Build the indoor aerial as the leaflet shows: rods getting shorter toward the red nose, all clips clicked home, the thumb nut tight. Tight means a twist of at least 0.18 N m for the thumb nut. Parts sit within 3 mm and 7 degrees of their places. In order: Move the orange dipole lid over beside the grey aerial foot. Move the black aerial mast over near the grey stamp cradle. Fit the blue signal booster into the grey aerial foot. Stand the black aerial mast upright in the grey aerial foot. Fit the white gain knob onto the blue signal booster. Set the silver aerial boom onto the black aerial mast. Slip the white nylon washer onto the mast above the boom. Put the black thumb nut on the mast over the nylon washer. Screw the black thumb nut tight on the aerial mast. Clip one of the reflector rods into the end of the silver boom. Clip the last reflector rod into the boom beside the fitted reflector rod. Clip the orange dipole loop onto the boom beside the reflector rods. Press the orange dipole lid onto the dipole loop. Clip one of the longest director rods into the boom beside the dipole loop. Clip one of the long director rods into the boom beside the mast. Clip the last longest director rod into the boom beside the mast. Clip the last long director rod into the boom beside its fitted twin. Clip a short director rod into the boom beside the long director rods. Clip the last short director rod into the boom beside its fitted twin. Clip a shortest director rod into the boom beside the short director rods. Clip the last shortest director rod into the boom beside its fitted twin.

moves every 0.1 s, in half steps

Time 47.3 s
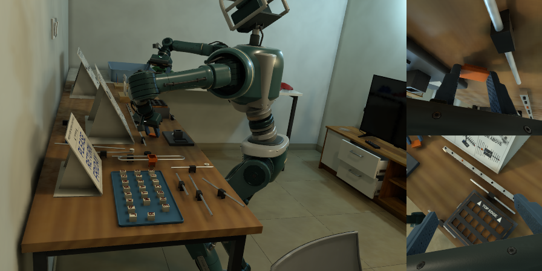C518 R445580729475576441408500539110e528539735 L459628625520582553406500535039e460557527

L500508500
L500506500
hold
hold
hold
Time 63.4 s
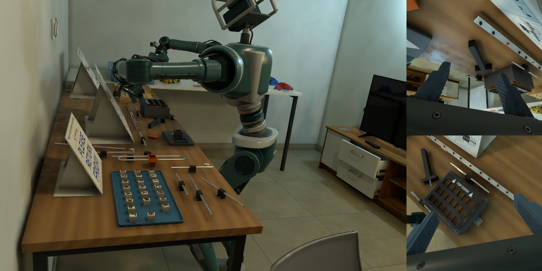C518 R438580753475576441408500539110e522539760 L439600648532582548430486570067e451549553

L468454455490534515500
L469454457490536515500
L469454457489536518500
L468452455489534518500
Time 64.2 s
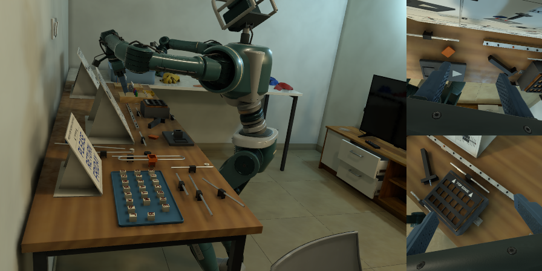C518 R438580753475576441408500539110e522539760 L426580630529593521474487596067e450539556

L466452454490534515500
L464452454489536518500
L464452456489536518500
L465452458490536515500
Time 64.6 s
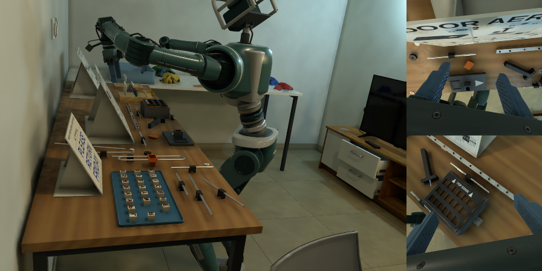C518 R438580753475576441408500539110e522539760 L418569620520598506504493600067e450533557

L464450456490534515500
L464454456492534517500e510464497
L465460458494536516500e512464492
L465472460501536516500e512482484
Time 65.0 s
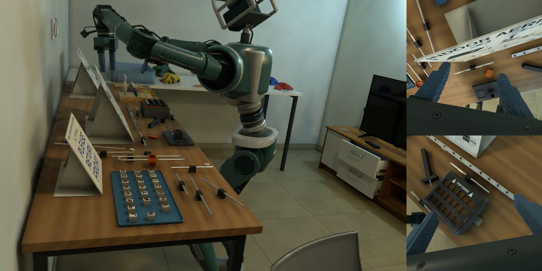C518 R438580753475576441408500539110e522539760 L411559611510600498529499596067e452527557

L463486461504536515500e512500478
L463496461508536514500e513506473
L464498463508536514500
L466500462510536514500
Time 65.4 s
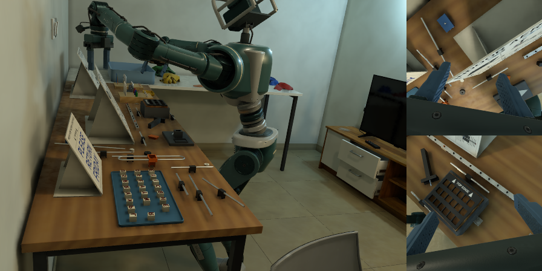C518 R438580753475576441408500539110e522539760 L404558603499600503553498585067e454527552

L467500464510536514500
L467500464508536514500
L467500464508536514500
L466500462510536514500
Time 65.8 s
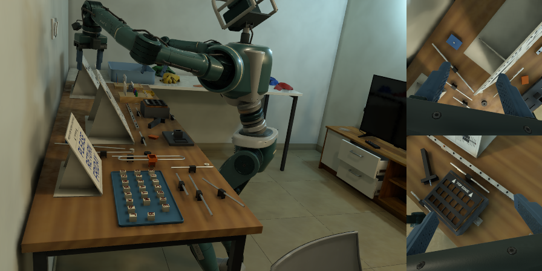C518 R438580753475576441408500539110e522539760 L396558595492599511574498568067e457530547

L467502464510536514500
L467512466512536511500
L470526467511536509500
L475558470510530507500
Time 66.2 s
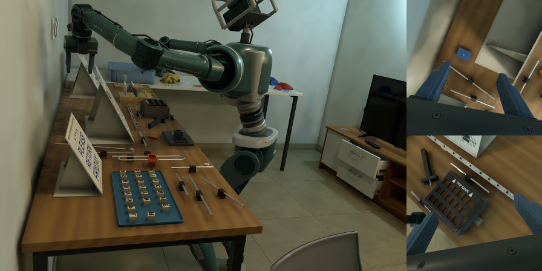C518 R438580753475576441408500539110e522539760 L390562588488597523589500547067e459533543

L481584477510524505500
L487604483507518504500
L490610486506514505500
L493614490505510503500
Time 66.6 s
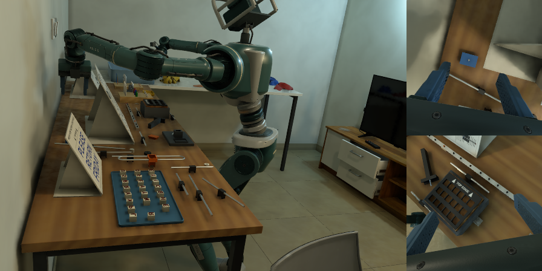C518 R438580753475576441408500539110e522539760 L387581585489595529593500536067e461541539

L493616492504508501500
L494614493502508501500
L494610493502508501500e495526506
L496590493502506501500e497516505
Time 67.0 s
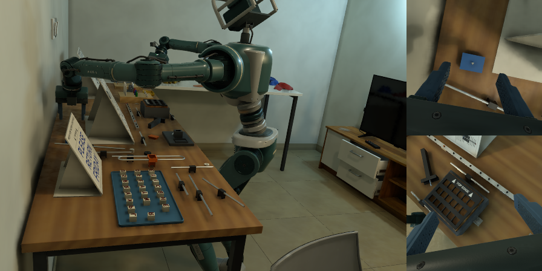C518 R438580753475576441408500539110e522539760 L385608583490594532596500529067e461548539

L496564495502504501500e497514505
L499532498
L500512500
L500500500
hold
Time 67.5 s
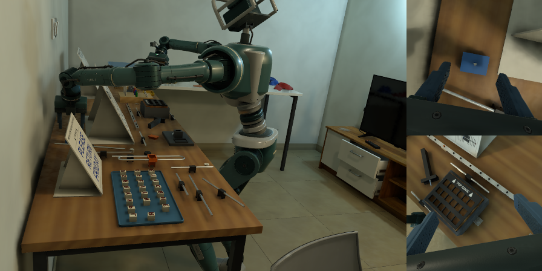C518 R438580753475576441408500539110e522539760 L385614582490594533596500528067e460550540

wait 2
L500510506500498500500
L500526515500496500500
L499542519500496500500
L498550515500496500500
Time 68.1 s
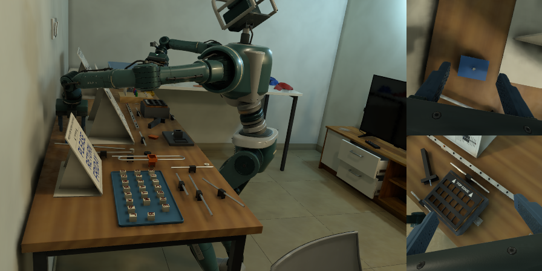C518 R438580753475576441408500539110e522539760 L385619585490594533595500530067e460552541

L498546507
L501536502
L500524500
L500516500
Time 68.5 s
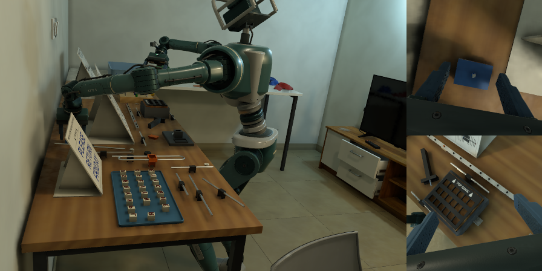C518 R438580753475576441408500539110e522539760 L385626586489594533595500532067e459555543

L500510500
hold
L500502500
L500500500500500500460
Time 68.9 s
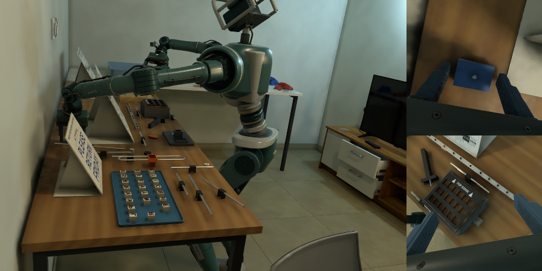C518 R438580753475576441408500539110e522539760 L385628586489594533595500531067e458555543

L500500500500500500460
L500500500500500500460
L500500500500500500460
L500500500500500500490
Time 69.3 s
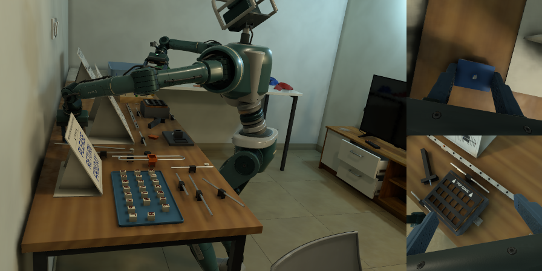C518 R438580753475576441408500539110e522539760 L385628586489594533595500531049e458555543

L500500500500500500490
L500500500500500500490
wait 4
L500476500
L500450500
L500420500
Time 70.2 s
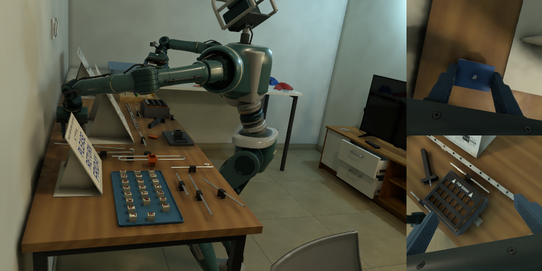C518 R438580753475576441408500539110e522539760 L385623586489594533595500531049e459554542

L500402500
L498390501e505462490
L498388501e501462496
L501390502e500468500
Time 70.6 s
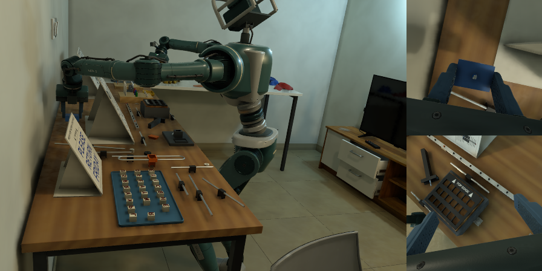C518 R438580753475576441408500539110e522539760 L385601586489594533595500531049e460547540

L501392504e499472502
L501392512500506500500e493468510
L504392520498512499500
L505394532498516499500
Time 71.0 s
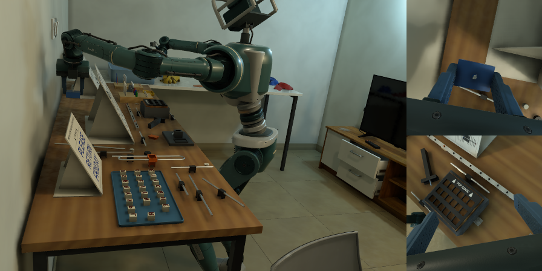C518 R438580753475576441408500539110e522539760 L385578588491594533596500528049e459540542

L509398537499518498500
L523404541499518498500
L538414545499518498500
L559438553498520499500e500474506
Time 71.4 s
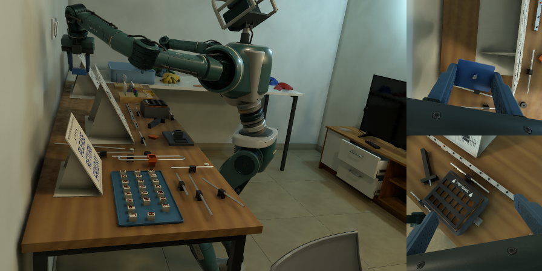C518 R438580753475576441408500539110e522539760 L390558596496594533599499515049e455534548

L578462560498520499500e510484491
L588486564499520498500
L589504563499520496500
L580536554499518496500
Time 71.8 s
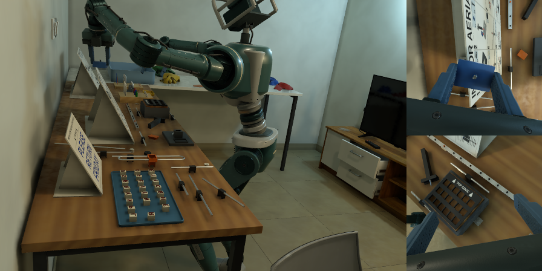C518 R438580753475576441408500539110e522539760 L407554609501595531600499500049e457532546

L569566542499514498500
L560586534501508498500
L557592529501506498500
L554594528500506500500e515520479
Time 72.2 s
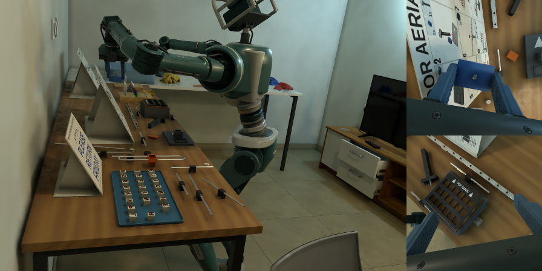C518 R438580753475576441408500539110e522539760 L419567616504595530600497494049e459538542

L554592528500508500500
L557590529499508498500
L557592529501508498500
L554592528500506500500
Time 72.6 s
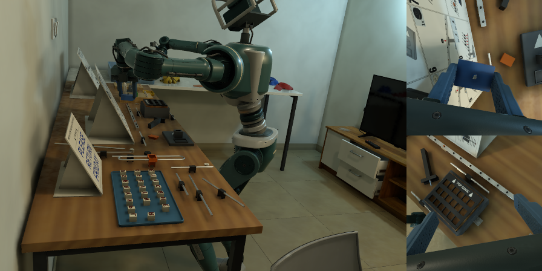C518 R438580753475576441408500539110e522539760 L432589623507595529599497487049e461543540

L554590528500506500500
L554588528500508500500
L552586527500508500500
L544570523
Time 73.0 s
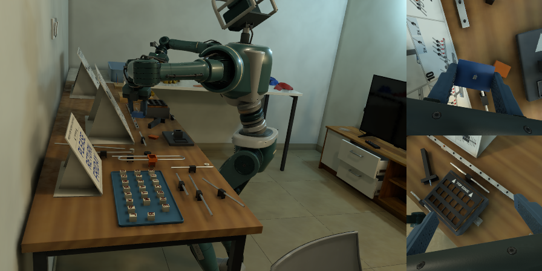C518 R438580753475576441408500539110e522539760 L442606628508595529599497483049e459548541

L532548516501502498500e491510513
L517524508501502498500
L503508503500502500500
hold
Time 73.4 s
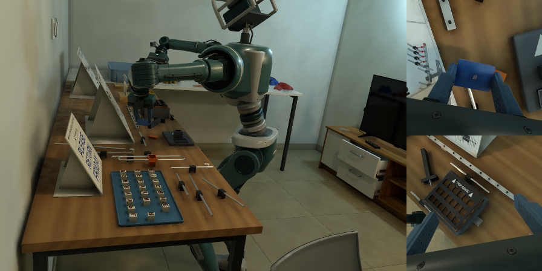C518 R438580753475576441408500539110e522539760 L447615631509595529598496481049e458550543

hold
hold
B498499506
B496495517
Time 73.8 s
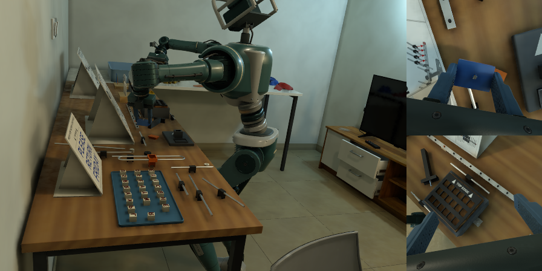C518 R437580752475576440407500538110e521539760 L448615630509595529598496482049e459550543

B492491531
B490487543
B487484554
B486481563
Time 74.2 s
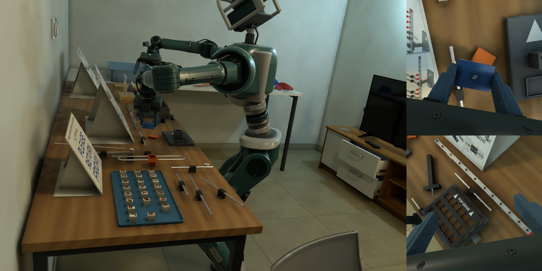C518 R429580739484576437403500525110e513539758 L456615619505595530600496495049e476550535

B484479570
B483477575
B482476579
B482476580
